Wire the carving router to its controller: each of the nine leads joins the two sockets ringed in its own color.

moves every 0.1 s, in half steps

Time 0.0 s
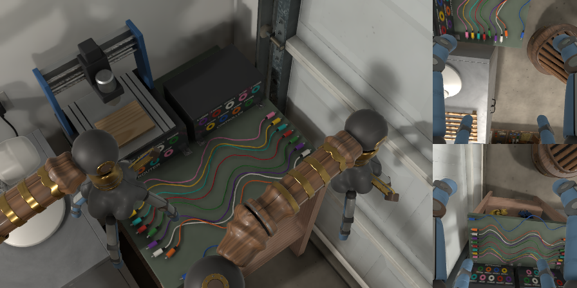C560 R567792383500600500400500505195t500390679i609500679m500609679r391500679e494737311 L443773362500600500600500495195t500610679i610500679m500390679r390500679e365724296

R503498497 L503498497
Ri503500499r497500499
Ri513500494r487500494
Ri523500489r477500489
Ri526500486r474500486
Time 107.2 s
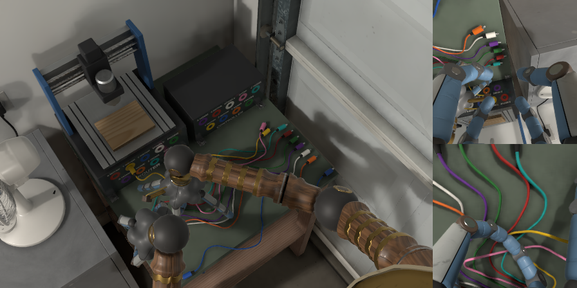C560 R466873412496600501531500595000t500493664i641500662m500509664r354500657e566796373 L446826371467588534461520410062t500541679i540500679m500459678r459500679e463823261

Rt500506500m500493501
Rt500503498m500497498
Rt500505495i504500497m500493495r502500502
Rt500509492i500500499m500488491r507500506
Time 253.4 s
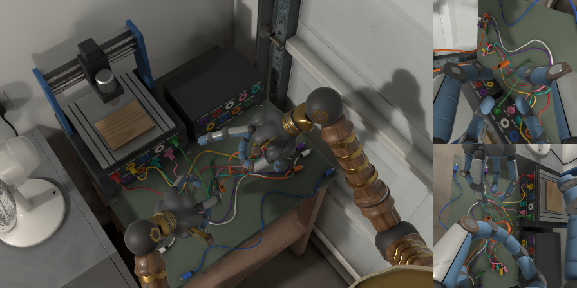C560 R508795411437577502500498600000t500494663i616500677m500509664r373500672e604814358 L482832397544565563532554422062t500541679i541500679m500459679r460500679e478826260

hold
hold
hold
hold
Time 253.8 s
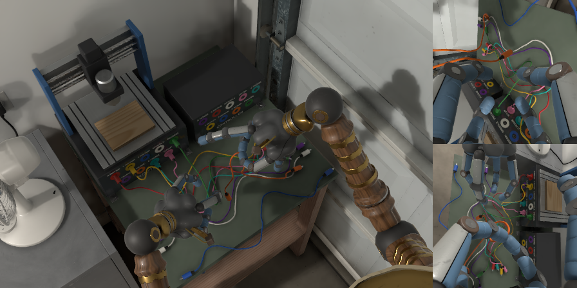C560 R508795411437577502500498600000t500494663i616500677m500509664r373500672e604814358 L482832397544565563532554422062t500541679i541500679m500459679r460500679e478826260

hold
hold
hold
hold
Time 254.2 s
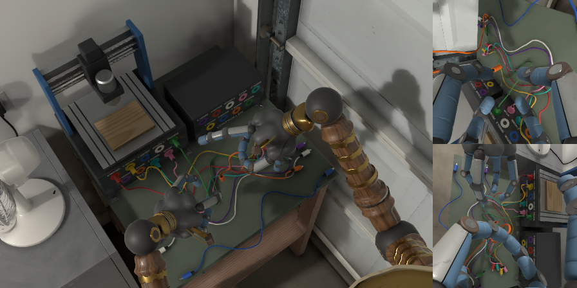C560 R508795411437577502500498600000t500494663i616500677m500509664r373500672e604814358 L482832397544565563532554422062t500541679i541500679m500459679r460500679e478826260

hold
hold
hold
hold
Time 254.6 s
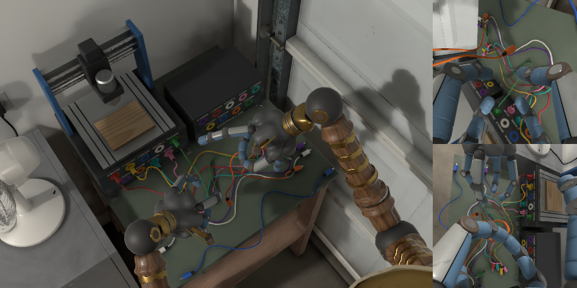C560 R508795411437577502500498600000t500494663i616500677m500509664r373500672e604814358 L482832397544565563532554422062t500541679i541500679m500459679r460500679e478826260

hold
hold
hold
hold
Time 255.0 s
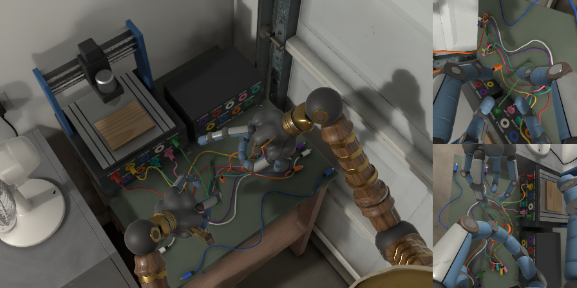C560 R508795411437577502500498600000t500494663i616500677m500509664r373500672e604814358 L482832397544565563532554422062t500541679i541500679m500459679r460500679e478826260

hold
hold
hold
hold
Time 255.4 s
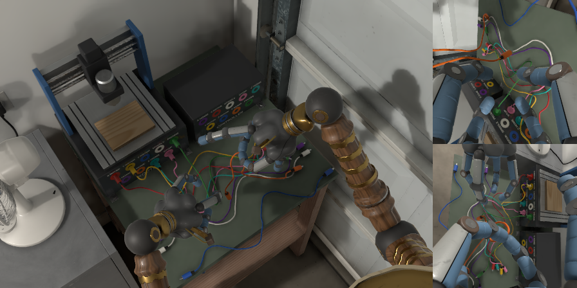C560 R508795411437577502500498600000t500494663i616500677m500509664r373500672e604814358 L482832397544565563532554422062t500541679i541500679m500459679r460500679e478826260

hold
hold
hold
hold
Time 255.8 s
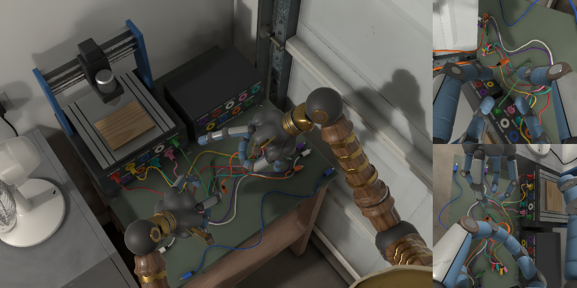C560 R508795411437577502500498600000t500494663i616500677m500509664r373500672e604814358 L482832397544565563532554422062t500541679i541500679m500459679r460500679e478826260

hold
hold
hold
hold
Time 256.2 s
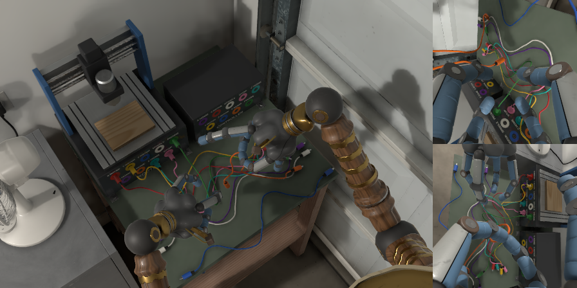C560 R508795411437577502500498600000t500494663i616500677m500509664r373500672e604814358 L482832397544565563532554422062t500541679i541500679m500459679r460500679e478826260

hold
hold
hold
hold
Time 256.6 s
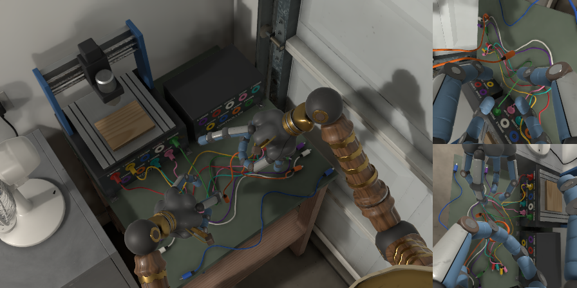C560 R508795411437577502500498600000t500494663i616500677m500509664r373500672e604814358 L482832397544565563532554422062t500541679i541500679m500459679r460500679e478826260

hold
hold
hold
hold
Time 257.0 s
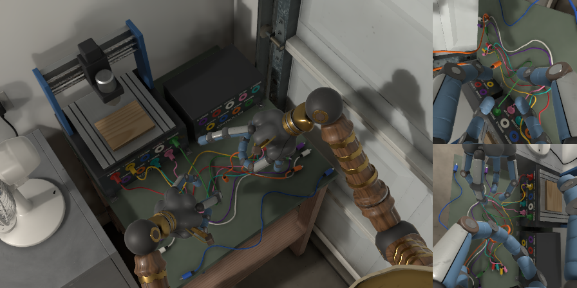C560 R508795411437577502500498600000t500494663i616500677m500509664r373500672e604814358 L482832397544565563532554422062t500541679i541500679m500459679r460500679e478826260

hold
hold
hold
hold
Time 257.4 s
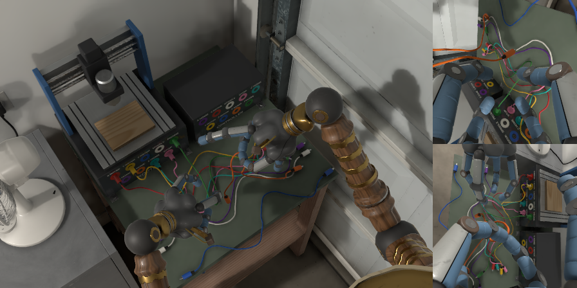C560 R508795411437577502500498600000t500494663i616500677m500509664r373500672e604814358 L482832397544565563532554422062t500541679i541500679m500459679r460500679e478826260

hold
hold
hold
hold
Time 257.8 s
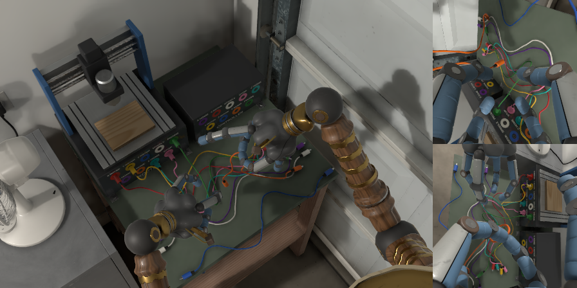C560 R508795411437577502500498600000t500494663i616500677m500509664r373500672e604814358 L482832397544565563532554422062t500541679i541500679m500459679r460500679e478826260

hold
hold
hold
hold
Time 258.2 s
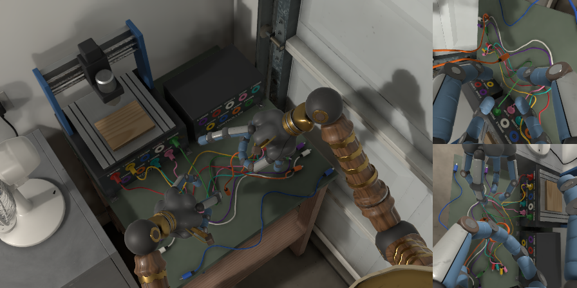C560 R508795411437577502500498600000t500494663i616500677m500509664r373500672e604814358 L482832397544565563532554422062t500541679i541500679m500459679r460500679e478826260

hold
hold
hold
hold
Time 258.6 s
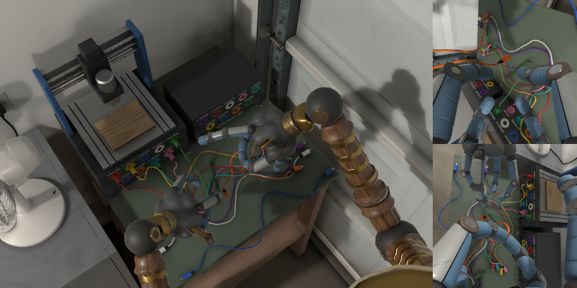C560 R508795411437577502500498600000t500494663i616500677m500509664r373500672e604814358 L482832397544565563532554422062t500541679i541500679m500459679r460500679e478826260

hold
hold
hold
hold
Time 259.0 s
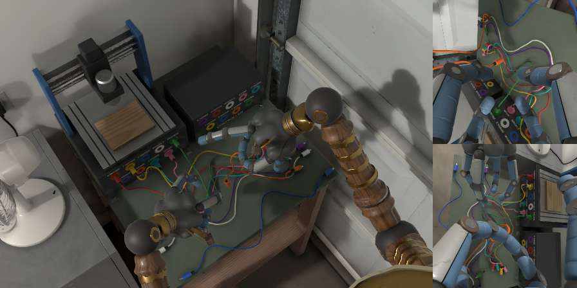C560 R508795411437577502500498600000t500494663i616500677m500509664r373500672e604814358 L482832397544565563532554422062t500541679i541500679m500459679r460500679e478826260

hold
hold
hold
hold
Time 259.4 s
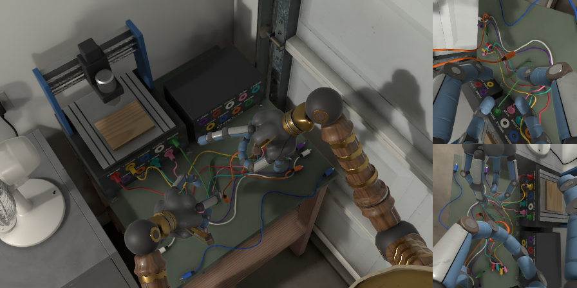C560 R508795411437577502500498600000t500494663i616500677m500509664r373500672e604814358 L482832397544565563532554422062t500541679i541500679m500459679r460500679e478826260

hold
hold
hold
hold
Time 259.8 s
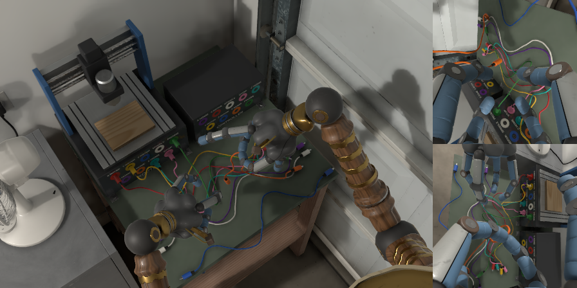C560 R508795411437577502500498600000t500494663i616500677m500509664r373500672e604814358 L482832397544565563532554422062t500541679i541500679m500459679r460500679e478826260

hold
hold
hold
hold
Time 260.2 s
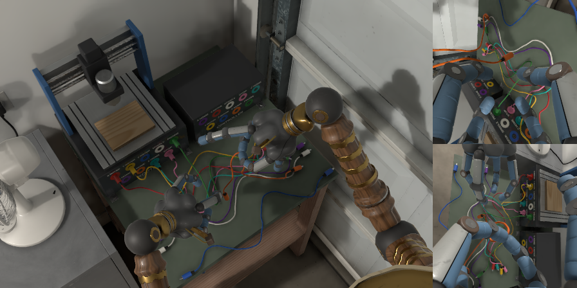C560 R508795411437577502500498600000t500494663i616500677m500509664r373500672e604814358 L482832397544565563532554422062t500541679i541500679m500459679r460500679e478826260

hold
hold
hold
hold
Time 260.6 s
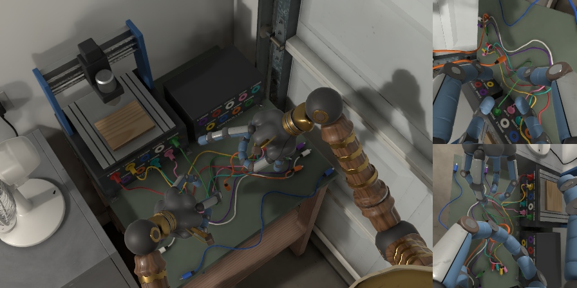C560 R508795411437577502500498600000t500494663i616500677m500509664r373500672e604814358 L482832397544565563532554422062t500541679i541500679m500459679r460500679e478826260

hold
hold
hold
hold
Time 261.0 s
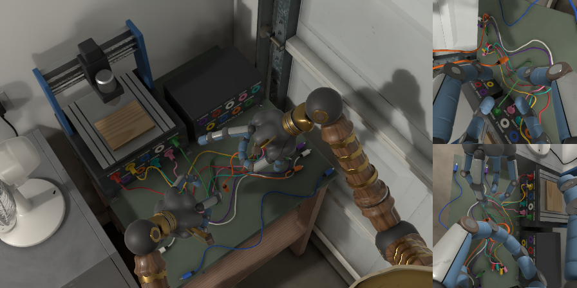C560 R508795411437577502500498600000t500494663i616500677m500509664r373500672e604814358 L482832397544565563532554422062t500541679i541500679m500459679r460500679e478826260

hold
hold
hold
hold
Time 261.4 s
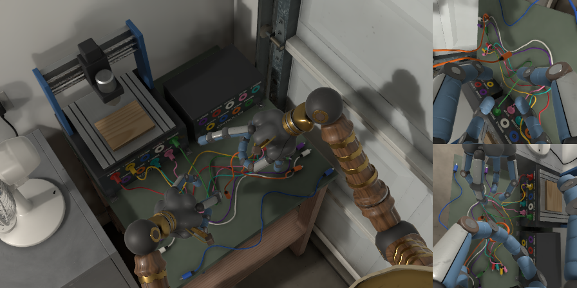C560 R508795411437577502500498600000t500494663i616500677m500509664r373500672e604814358 L482832397544565563532554422062t500541679i541500679m500459679r460500679e478826260

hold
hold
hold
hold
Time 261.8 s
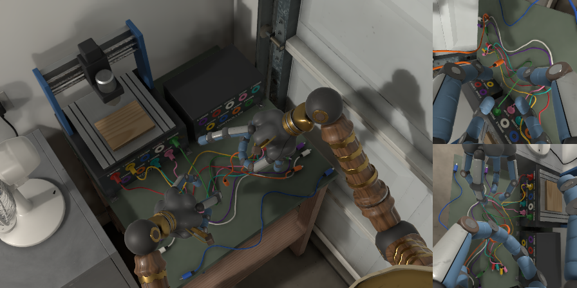C560 R508795411437577502500498600000t500494663i616500677m500509664r373500672e604814358 L482832397544565563532554422062t500541679i541500679m500459679r460500679e478826260

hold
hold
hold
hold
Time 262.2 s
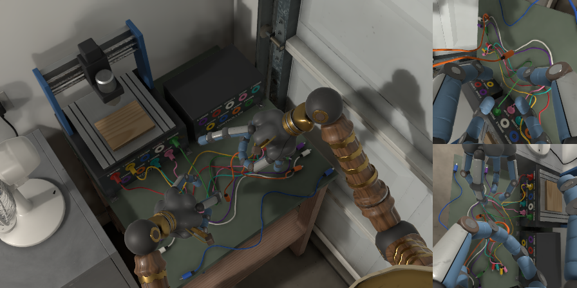C560 R508795411437577502500498600000t500494663i616500677m500509664r373500672e604814358 L482832397544565563532554422062t500541679i541500679m500459679r460500679e478826260

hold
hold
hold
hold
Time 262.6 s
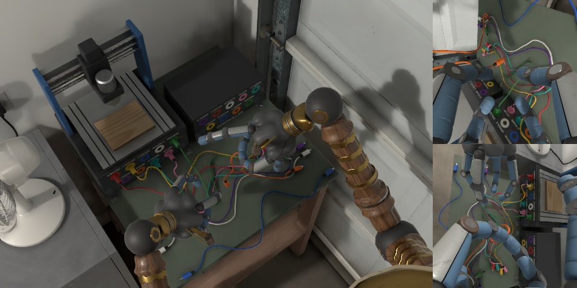C560 R508795411437577502500498600000t500494663i616500677m500509664r373500672e604814358 L482832397544565563532554422062t500541679i541500679m500459679r460500679e478826260

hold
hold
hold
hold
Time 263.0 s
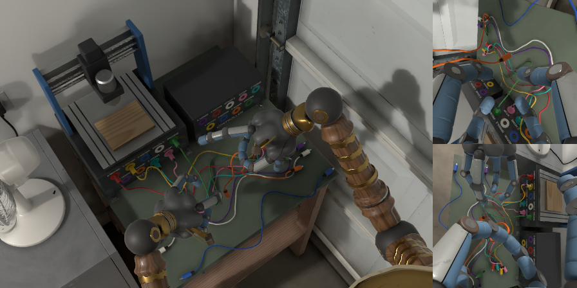C560 R508795411437577502500498600000t500494663i616500677m500509664r373500672e604814358 L482832397544565563532554422062t500541679i541500679m500459679r460500679e478826260

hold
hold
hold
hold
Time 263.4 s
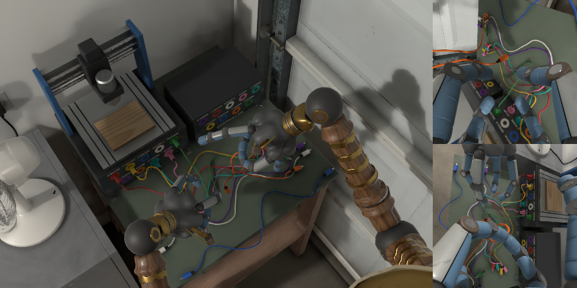C560 R508795411437577502500498600000t500494663i616500677m500509664r373500672e604814358 L482832397544565563532554422062t500541679i541500679m500459679r460500679e478826260

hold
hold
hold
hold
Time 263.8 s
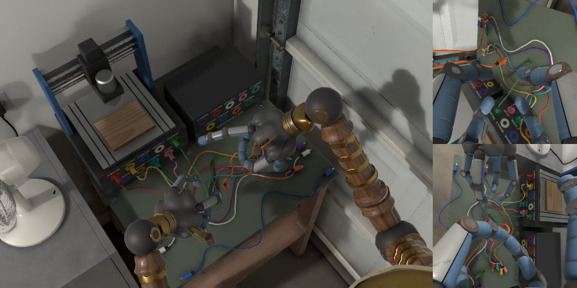C560 R508795411437577502500498600000t500494663i616500677m500509664r373500672e604814358 L482832397544565563532554422062t500541679i541500679m500459679r460500679e478826260

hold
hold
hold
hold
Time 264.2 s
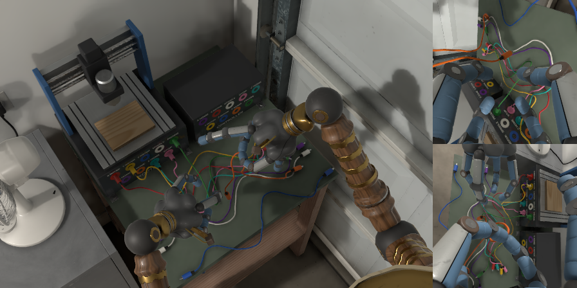C560 R508795411437577502500498600000t500494663i616500677m500509664r373500672e604814358 L482832397544565563532554422062t500541679i541500679m500459679r460500679e478826260

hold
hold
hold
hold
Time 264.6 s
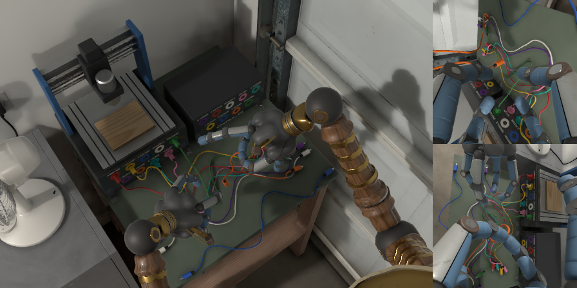C560 R508795411437577502500498600000t500494663i616500677m500509664r373500672e604814358 L482832397544565563532554422062t500541679i541500679m500459679r460500679e478826260

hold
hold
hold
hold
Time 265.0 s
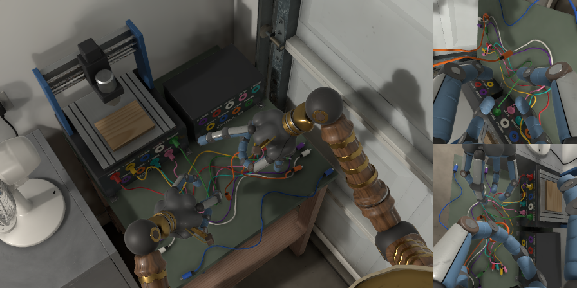C560 R508795411437577502500498600000t500494663i616500677m500509664r373500672e604814358 L482832397544565563532554422062t500541679i541500679m500459679r460500679e478826260

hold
L505514507495522502500
L510528517489544505500
L508532523487552506500
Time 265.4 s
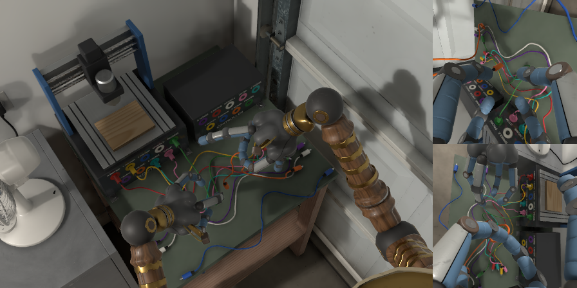C560 R508795411437577502500498600000t500494663i616500677m500509664r373500672e604814358 L483836399552568552518551416062t500541679i541500679m500459679r460500679e474823268

L511530519486550504500
L514526518488546503500
L518522516489542505500
L523518512492532506500
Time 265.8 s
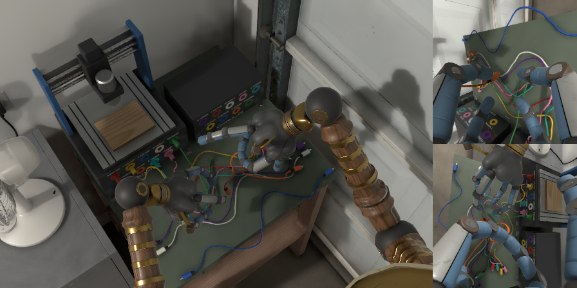C560 R508795411437577502500498600000t500494663i616500677m500509664r373500672e604814358 L487843403564573525485543411062t500541679i541500679m500459679r460500679e466810285

L528514509495522502500t500497500i498500500m500502500r503500500
L532512508496516502500t500491500i492500500m500508500r508500500
L534508509497512503500t500488500i489500500m500511500r512500500
L534506507499508503500t500488500i488500500m500512500r512500500
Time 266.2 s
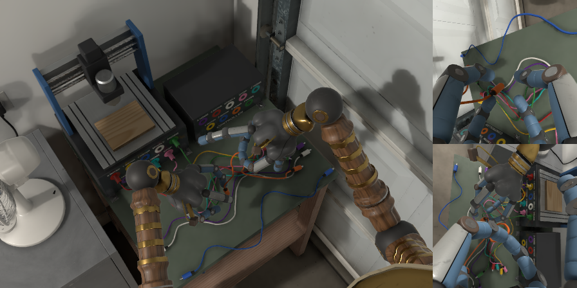C560 R508795411437577502500498600000t500494663i616500677m500509664r373500672e604814358 L494846405565575513472540413047t500533679i535500679m500466679r466500679e466804293

L531506506498508501500t500494500i495500500m500505500r506500500
L521502502t500494500i495500500m500505500r506500500
L506498499t500494500i495500500m500505500r506500500
Li495500500m500505500
